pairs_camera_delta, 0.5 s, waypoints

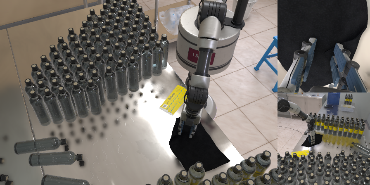R 223 176 1314, -4 65 76, -95 -26 17, 38. Camera 2032, -1 -66 -75

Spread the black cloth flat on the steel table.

position x=-12 y=+0 z=+6 rotation rx=+0.0 ry=+0.0 rz=-0.3 grip=+27
